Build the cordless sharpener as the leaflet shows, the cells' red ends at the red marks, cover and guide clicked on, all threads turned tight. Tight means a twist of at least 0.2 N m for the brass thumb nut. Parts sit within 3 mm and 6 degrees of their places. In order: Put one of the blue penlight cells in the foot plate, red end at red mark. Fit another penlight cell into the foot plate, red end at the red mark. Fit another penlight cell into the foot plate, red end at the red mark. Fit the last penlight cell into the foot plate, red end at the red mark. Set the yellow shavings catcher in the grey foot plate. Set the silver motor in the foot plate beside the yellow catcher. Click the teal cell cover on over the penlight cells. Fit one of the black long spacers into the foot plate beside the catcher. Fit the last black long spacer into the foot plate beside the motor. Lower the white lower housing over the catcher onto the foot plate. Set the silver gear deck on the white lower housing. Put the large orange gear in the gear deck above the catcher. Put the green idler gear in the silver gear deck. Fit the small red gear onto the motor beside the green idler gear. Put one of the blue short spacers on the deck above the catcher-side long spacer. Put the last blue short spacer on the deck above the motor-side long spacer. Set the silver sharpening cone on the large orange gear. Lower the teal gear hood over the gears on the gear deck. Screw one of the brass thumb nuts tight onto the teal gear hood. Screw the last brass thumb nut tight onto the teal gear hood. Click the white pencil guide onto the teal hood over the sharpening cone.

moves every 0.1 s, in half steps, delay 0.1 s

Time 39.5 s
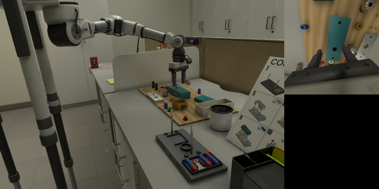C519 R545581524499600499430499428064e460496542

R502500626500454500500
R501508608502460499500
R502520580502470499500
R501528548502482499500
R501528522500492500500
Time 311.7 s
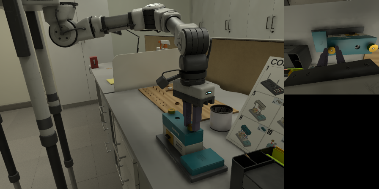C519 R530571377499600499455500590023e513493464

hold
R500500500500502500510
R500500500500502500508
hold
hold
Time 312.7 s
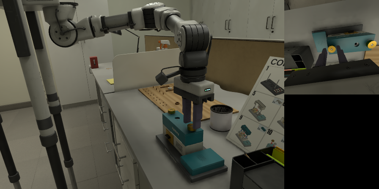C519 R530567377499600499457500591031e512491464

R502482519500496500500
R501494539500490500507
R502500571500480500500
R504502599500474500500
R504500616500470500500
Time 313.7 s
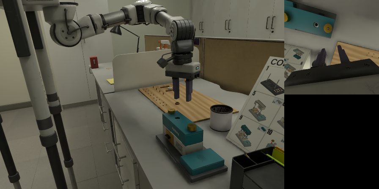C519 R531565424500600499423501564038e498483506

R504502625501468502500
R504500625500468500500
R505500627500466500500
R502500626500466500500
R504500625503468501500
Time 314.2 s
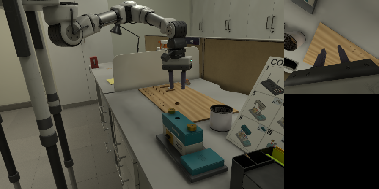C519 R532565457500600499408500538038e479481527

R504500625503468501500
R504500625500468500500
R504500625500466500500
R504500625500466500500
R504504625503468501500
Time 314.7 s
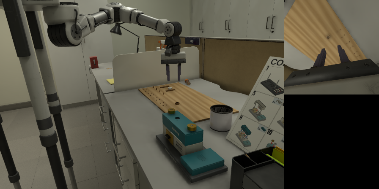C519 R533565491500600499400500509038e461480539

R502518626503468501500
R504534625500468500500
R504556625500468500500
R503574623500468500500
R503578608502472499500
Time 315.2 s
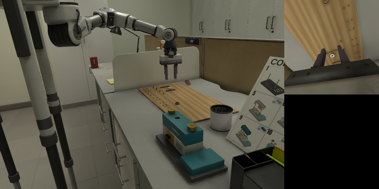C519 R534576524499600499402499479038e451488545

R504570590502476499500
R503548558502484499500
R502526530502492499500
R500510509
R501502502
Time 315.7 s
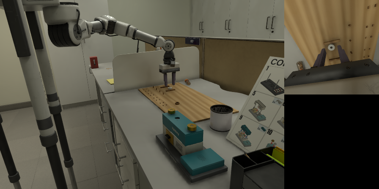C519 R535588538500600500406500467038e451495546

R500500500500500500500
hold
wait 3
R502508499
R502518499
R502524499
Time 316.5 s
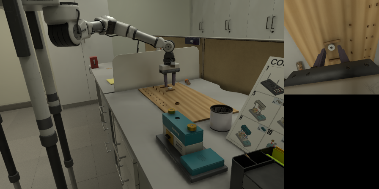C519 R535590538500600500406500467038e452496546

R502522499
R500514500
hold
hold
R500500500500500500480
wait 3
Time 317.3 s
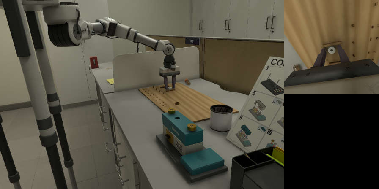C519 R535593538500600500406500467038e452498545

hold
hold
hold
hold
R500490500500500500494
R499476498
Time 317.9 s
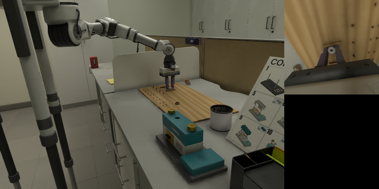C519 R535592538500600500406500467023e452498545

R498448496
R500422489
R497404464
R495402433
R492412401
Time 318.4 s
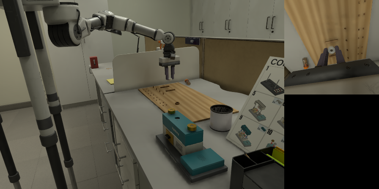C519 R534572530500600500406500467023e449485545

R490428380
R489456370
R490482367
R490496367
R489500370
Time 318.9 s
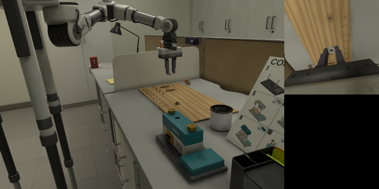C519 R531561493500600500406500466023e457476540

R488500368
R488500368
R488500368e571488452
R491500369
R490500367
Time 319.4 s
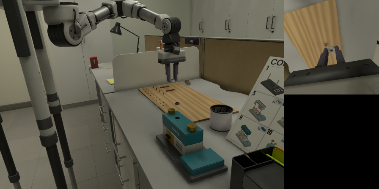C519 R529561461499600500406500466023e475473528

R488500368
R488500368
R489500370
R489500370
R489500370
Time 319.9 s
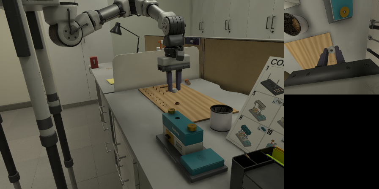C519 R526561426499600501406499466023e495474506

R490500371
R491504379
R492518405
R494532435
R498532466497500499500
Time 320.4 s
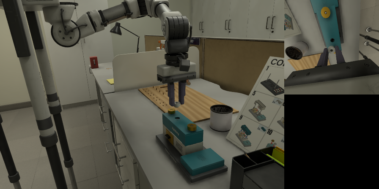C519 R523565399499600501406499466023e507478483

R499524487
R501514497
hold
R500500500
hold
hold
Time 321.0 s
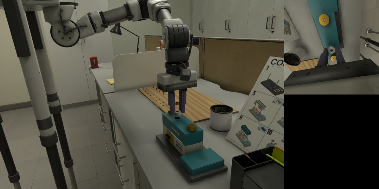C519 R523568397500600500406499467023e508480481

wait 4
R500502500
R500506500
R501508502
R501508502
R500508500
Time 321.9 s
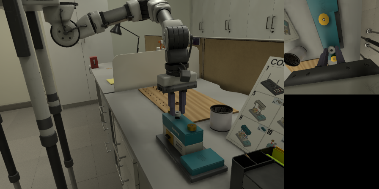C519 R523570397499600500406499467023e508481482

R500510500
R500510500
R500508500
R500506500
hold
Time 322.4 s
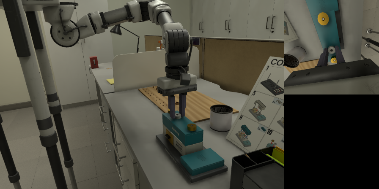C519 R523572397500600500406500467023e508482481

R500500500
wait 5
R500500500500500500490
hold
hold
R500502500
R500506500
R500510500
R500514500
R500518500501500502500
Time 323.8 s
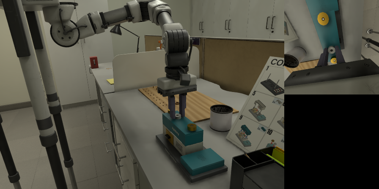C519 R523572397500600500406500467023e508482481

R500520500
R500522500
hold
hold
hold
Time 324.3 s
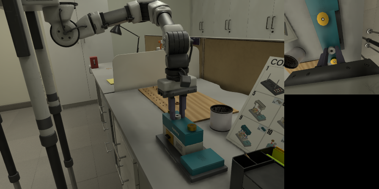C519 R523573397499600500406499466023e509483481

R501512502
R500506500
R500502500
R500498500
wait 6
R500500500500500500510
R500500500500500500507
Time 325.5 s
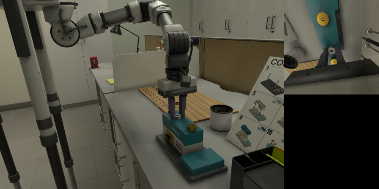C519 R523573397499600500406499466023e509483481

hold
hold
hold
R500494500
R500482500
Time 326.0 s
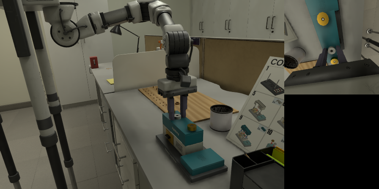C519 R523572397499600500406499466030e509482481

R498456501
R497434503
R482426510
R469432514
R467454514e485478522
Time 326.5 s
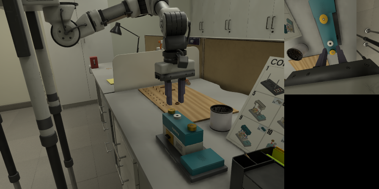C519 R520557399499600500406499466030e505473485

R474478511500500500540e493498518
R487494506e500506509
hold
hold
hold
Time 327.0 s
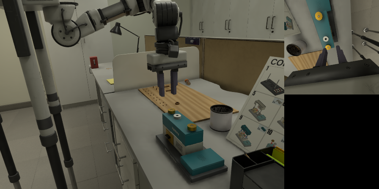C519 R516554400499600500406499466041e504473487

hold
hold
hold
hold
hold
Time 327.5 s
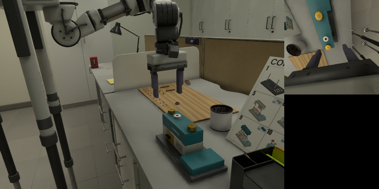C519 R516554400499600500406499466070e504473487

hold
hold
hold
hold
hold
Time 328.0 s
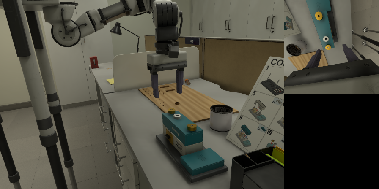C519 R516554400499600500406499466070e504473487

done
